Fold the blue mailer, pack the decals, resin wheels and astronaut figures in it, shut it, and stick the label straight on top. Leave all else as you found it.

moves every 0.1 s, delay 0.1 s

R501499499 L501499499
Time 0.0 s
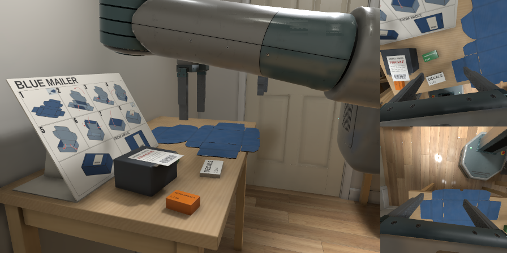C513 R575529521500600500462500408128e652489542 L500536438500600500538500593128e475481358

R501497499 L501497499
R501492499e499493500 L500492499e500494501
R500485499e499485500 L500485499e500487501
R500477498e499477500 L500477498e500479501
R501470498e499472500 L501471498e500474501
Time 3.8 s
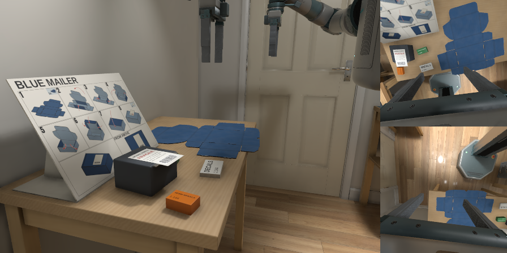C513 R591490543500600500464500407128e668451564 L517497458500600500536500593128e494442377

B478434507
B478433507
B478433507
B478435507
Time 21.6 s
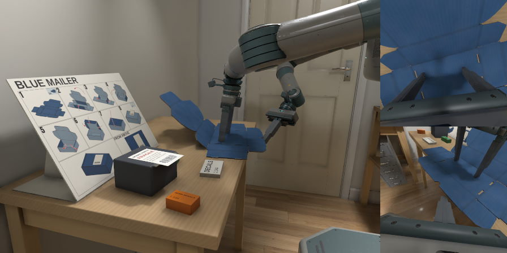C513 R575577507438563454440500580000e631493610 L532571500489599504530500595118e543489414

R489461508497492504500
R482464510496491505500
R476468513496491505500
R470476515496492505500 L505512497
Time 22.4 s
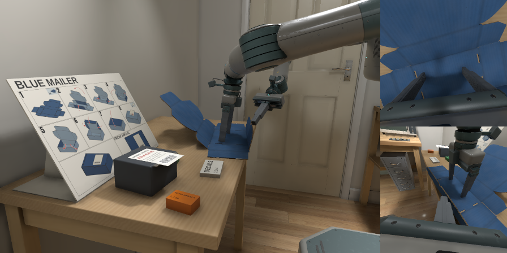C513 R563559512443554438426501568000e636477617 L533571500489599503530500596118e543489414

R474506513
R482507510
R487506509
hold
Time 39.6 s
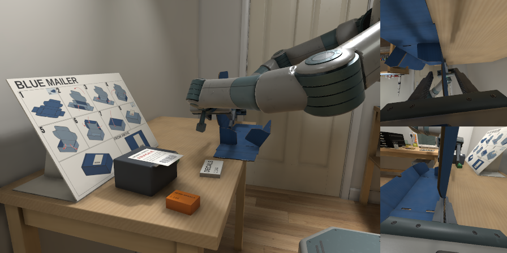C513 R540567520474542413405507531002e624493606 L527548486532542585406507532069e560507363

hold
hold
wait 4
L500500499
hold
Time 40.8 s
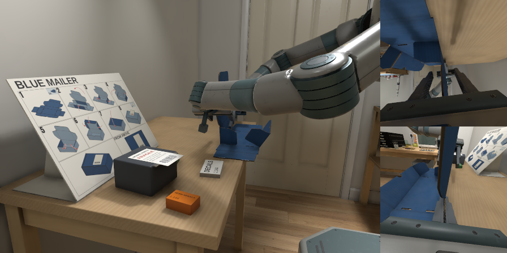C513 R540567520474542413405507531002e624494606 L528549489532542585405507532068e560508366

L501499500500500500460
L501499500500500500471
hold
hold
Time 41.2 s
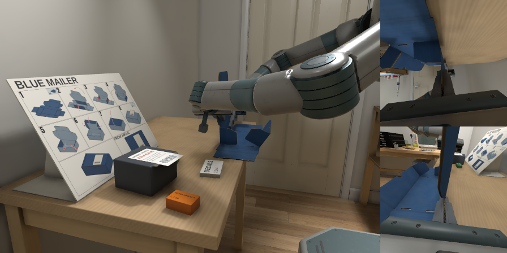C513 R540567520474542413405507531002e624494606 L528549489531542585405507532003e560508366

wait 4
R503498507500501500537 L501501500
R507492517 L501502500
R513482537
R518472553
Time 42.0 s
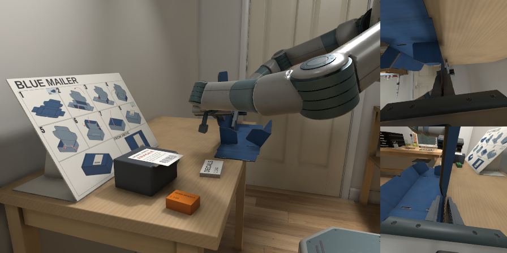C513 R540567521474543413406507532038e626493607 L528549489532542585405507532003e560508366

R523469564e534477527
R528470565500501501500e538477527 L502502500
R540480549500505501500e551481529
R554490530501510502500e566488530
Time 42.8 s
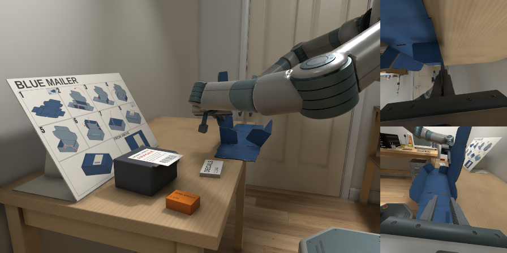C513 R566557547460542419411503546039e661482625 L528549490532542585405507532003e560508366

R551507492501513502500
R529503495501507501500
hold
hold
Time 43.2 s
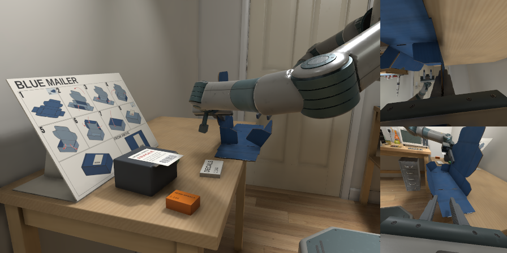C513 R584560544446542427420500560039e682484627 L528549490531542585405507532003e560508366

R500500499
hold
hold
R496504489500500500540
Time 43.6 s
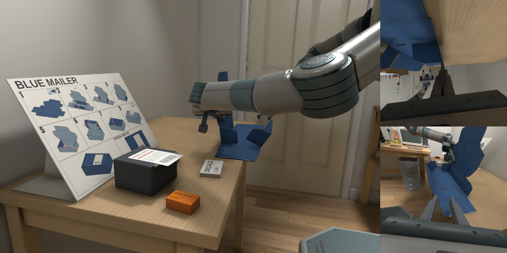C513 R584560544446542427420500560039e682484627 L528549490532542585405507532003e560508366

R491509479500499500540
R488514470500499500540
R485514470500499500540
R479510480500499500540
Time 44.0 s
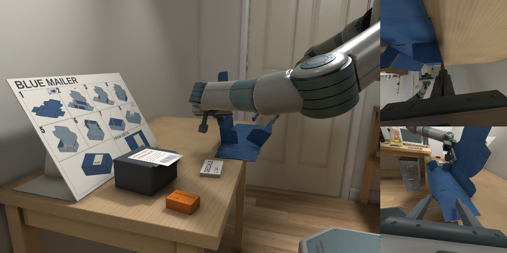C513 R581563538447542427419500559094e678487626 L528549490532542585405507532003e560508366

R472505494500500500520
R465501505
R463499510
R462498511e469498495
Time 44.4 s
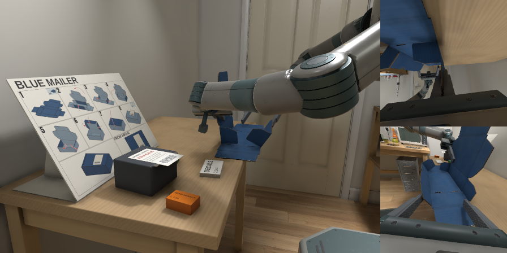C513 R572565535447542426419501559128e669491624 L528549490531542585405507532003e560508366

R463498511
R473498508
R485499503501499500500
R495499497500492500500
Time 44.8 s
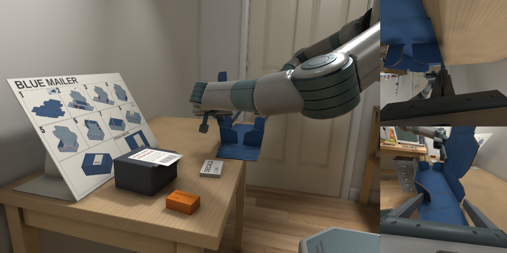C513 R562565539447542426419501558128e660490623 L528549490531542585405507531003e560508366

R499498492500485501500
R500499490500479500500
R502499489501477500500
R508498488501481500500
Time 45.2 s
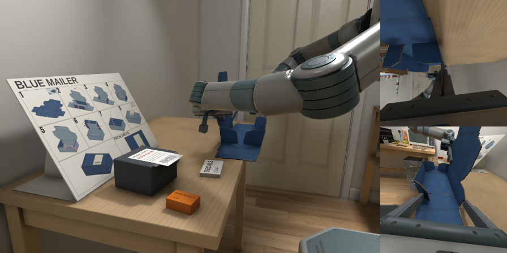C513 R561565537460542418410500544128e654490622 L528549490531542585405507531003e560508366

R514498488500488500500
R513498491500494500500
hold
hold
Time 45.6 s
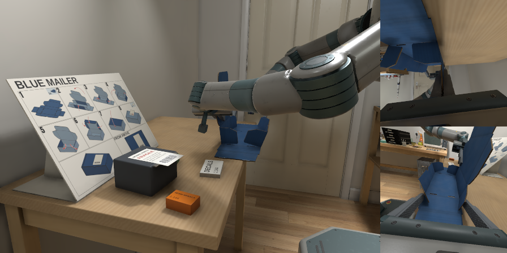C513 R564565534472542414405500531128e648489620 L528549490532542585406507532003e560508366

hold
hold
R501499498500500500490
R501499497500500500490
R500500495500500500490
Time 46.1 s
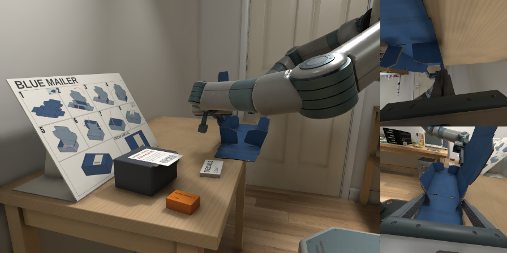C513 R564564533472542414405500531118e648488620 L528549490532542585406507532003e560508367

R498499491500500500490
R496499485500500500490e488501495
R494499479500500500490e484501493
R493499473500500500490
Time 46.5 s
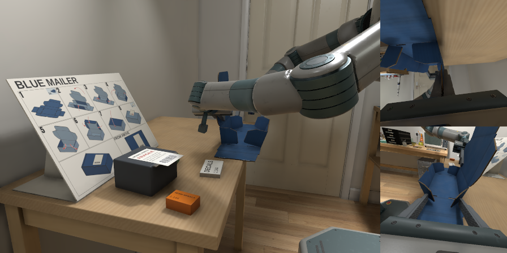C513 R564564531472542414405500531099e647489619 L528549490532542585406507532003e560508367

R492499469500500500470
R491499467
R490499468
R491499470
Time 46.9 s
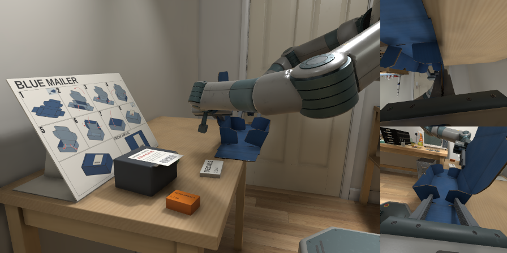C513 R561565521472542414405500531069e642489617 L528549489532542585406507532003e560508367

R492499473
R495499480
R497500487
R499500493
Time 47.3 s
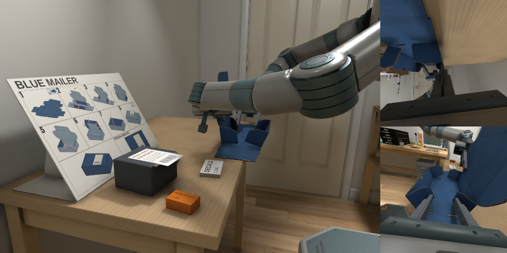C513 R558564513472542414405500531069e636491614 L528549489532542585406507532003e560508366

R501497499
R506485512496500502500
R512470524492500503500e528497515
R515456523485500505500
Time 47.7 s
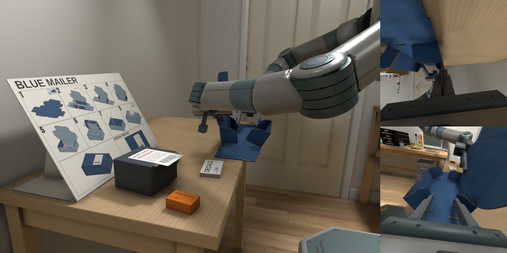C513 R559562514472540413405500531068e636491614 L528549489532542585406507532003e560508366

R513450513481500506500
R508462503484500505500
R504478500490500503500
hold
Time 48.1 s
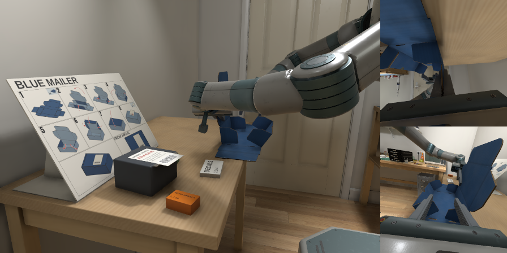C513 R562549519470523408405500531069e648493618 L528549489532542585405507532003e560508366

hold
hold
hold
hold
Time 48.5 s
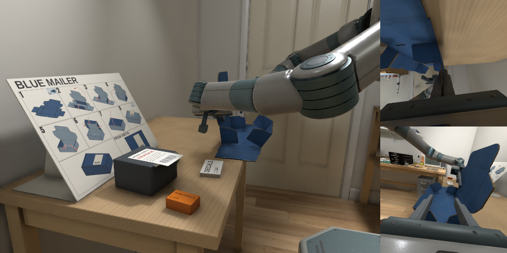C513 R563548519470521407405500531069e649494618 L528549490532542585405507532003e560508366

hold
hold
R501499500
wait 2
R501502498500500501540
R501505497500500501540
R501511496500500500540
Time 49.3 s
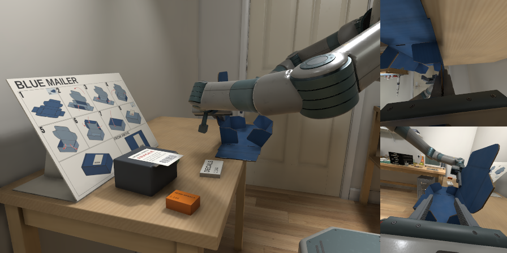C513 R563548519470521407405500531083e649495618 L528549490532542585405507532003e560508366

R501514497500500500529
R500515496
R500513496
R500509497
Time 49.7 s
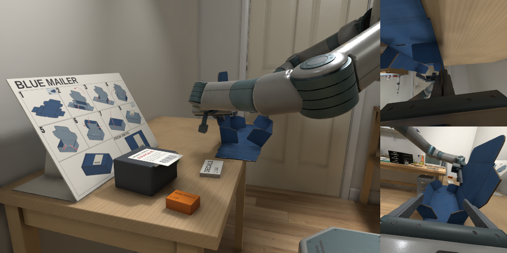C513 R563552518470520407405500531128e649497617 L528549490532542585405507532003e560508366

hold
hold
hold
R499506500501501502460 L501502499
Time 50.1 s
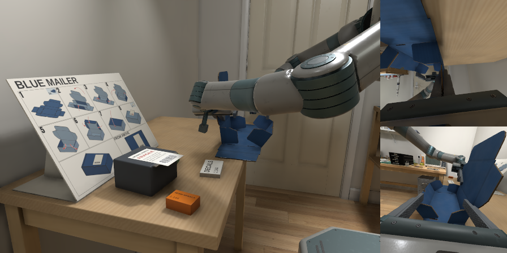C513 R563553517471520407405502530128e648499616 L528549490532542585405507532003e560508366

R494506502502501502460 L506502498
R489507503502501502460 L510501496
R490506503502500502485 L510502496
hold
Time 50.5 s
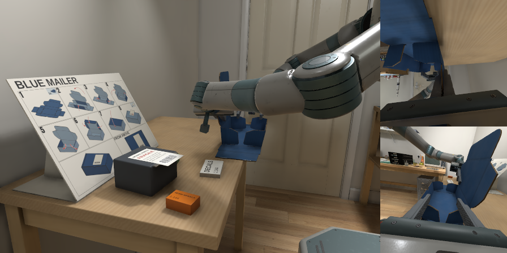C513 R561554518470520407405501531079e647499616 L530549489531542585405506531003e560508365

hold
hold
hold
hold
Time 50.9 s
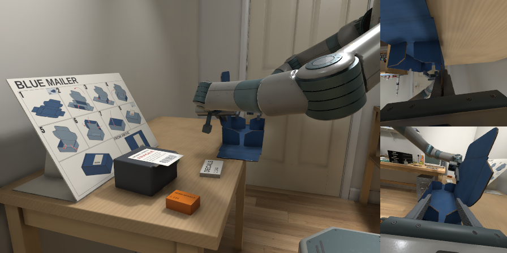C513 R560554518470520407405500531079e646499615 L530549489530542585405506531003e561508364

R500502499
hold
L501501498500501500540
L499499494500499500540e499496497
Re497499499 L492491481500498500528
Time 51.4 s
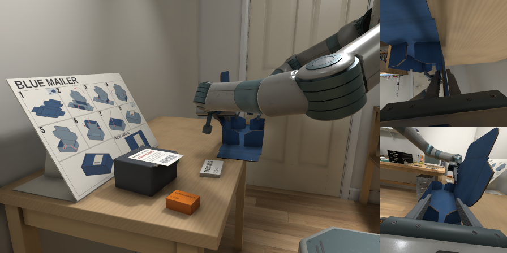C513 R559554518470521407405500531079e646499615 L531550488531542585405507531036e561509364

L486483461
L481477444
L479474434
L486478436498503504500
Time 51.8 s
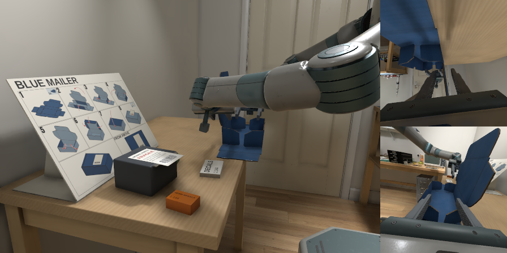C513 R559554518470520407405500531080e646499615 L526545476529542586405507529048e563504357

L498485444495508511500
L515496457491513520500
L530507471487518528500
L539514481485522533500
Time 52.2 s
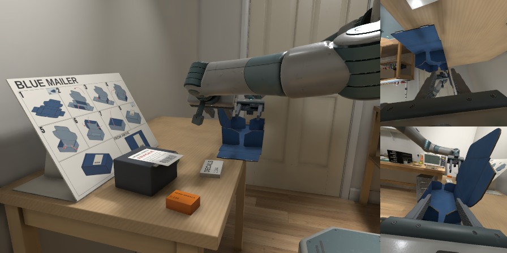C513 R559554518470521407405500531080e646499615 L526541459530551580407496537048e566497347

L543517486484524536500
L542518488483524536500
L539517490483524537500
L533514496482524536500e493486502
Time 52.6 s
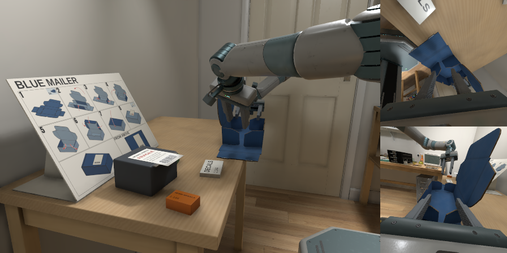C513 R559554518470521407405500531080e646499615 L539547454523575562427471562048e569491340

L525511503482524536500
L517508511481524535500
L512506515481524535500
L509504517481524535500
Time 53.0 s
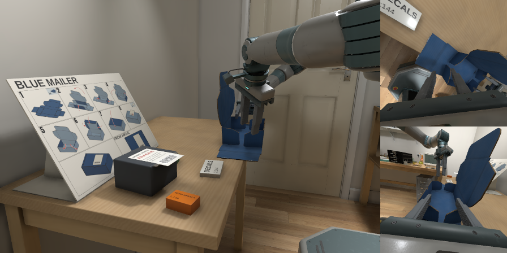C513 R559554518470521407405500531080e646499615 L547551454503591541461463584048e566487343

L508502518481524536500
L507501518481524536500
L507500519481524536500
L505502520481523535500
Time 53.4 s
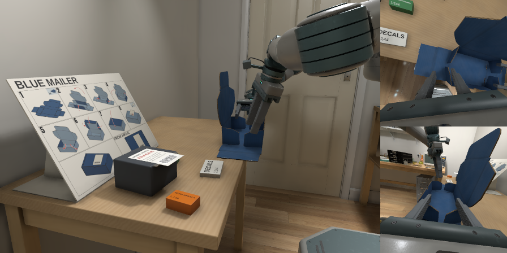C513 R559554518470520407405500531080e646499615 L550552460474593524499475597048e556489357

L502506521483521533500
L494517520486517526500
L483531516492510516500
L475540513
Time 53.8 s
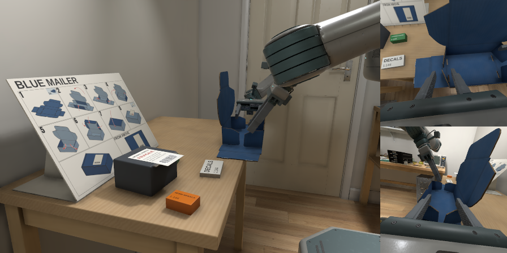C513 R559554518470520407405500531080e645499615 L550555467448584517527497596048e550495377

L472542510
L478533508500501501500
L487520504
hold
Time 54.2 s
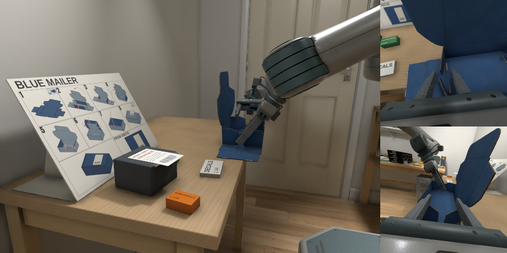C513 R559554518470520407405500531080e646499615 L541568470445582516529500596048e551500380

hold
hold
hold
L501499502500500500460
L502499505500500500460
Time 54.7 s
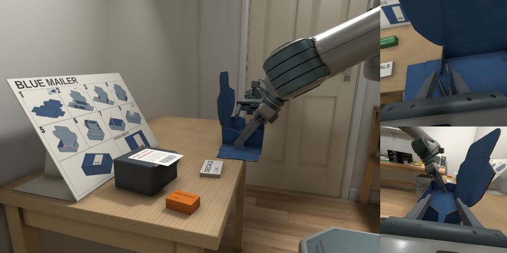C513 R559554518470520407405500531080e646499615 L541569471445582517530500596048e551501380

L502499506500500500460
hold
L501500502
hold
hold
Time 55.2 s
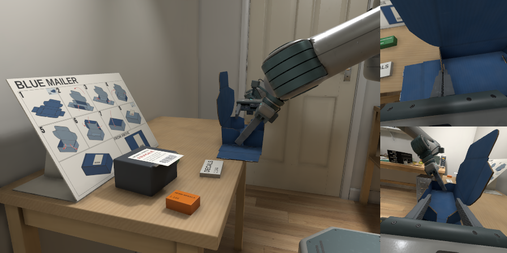C513 R559554518470521407405500531079e646499615 L541569472445582517530500595002e551501381

R503492500500500500506
R505482502
R516468513502500502500
R527462526505499505500e530465522
R539468541512496512500e543458526 L501499500500501500500
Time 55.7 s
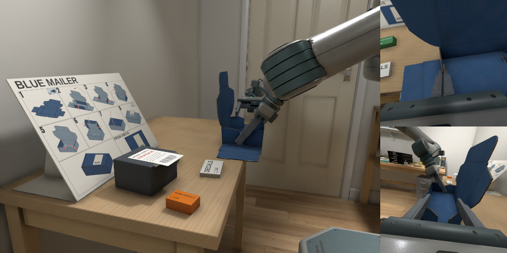C513 R561550519470521407405500531085e648496617 L541569473445582517530500596002e551502382

R546481549518493519500e550460524 L501500502500502500500
R551498550524491525500e555466520 L501502502
R553512546528490528500 L501505501
R555524537530490530500 L501508500
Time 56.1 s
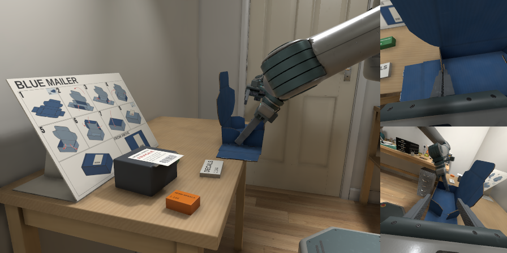C513 R574543534470531410405478524085e664483626 L541569473445582518531500595002e551501382

R555533529531489531500 L501510500
R554540523531489530500 L501513500
R550544521529490529500 L501515500
R538553516523492523500 L501515499
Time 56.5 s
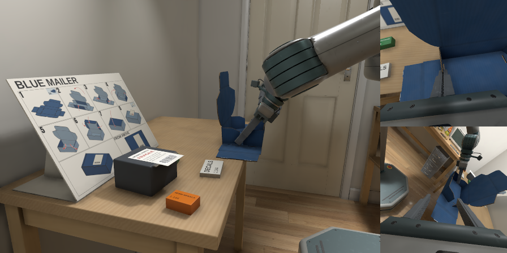C513 R592552545465550421418443500085e683477628 L541569473445582518531500595003e551501382

R523562512516494516500
R508570507e488531495
R500570504504498503500e480538493
R497551502e484530494
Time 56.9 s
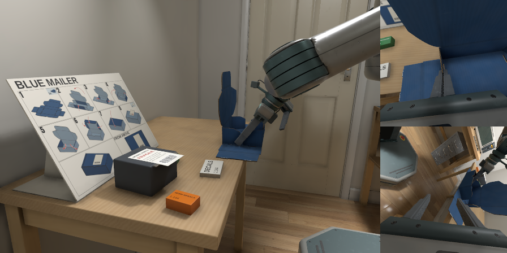C513 R602571549459558429433429481085e690481628 L541570473445582518531500595002e551502382

R498528501e489517496
hold
hold
hold
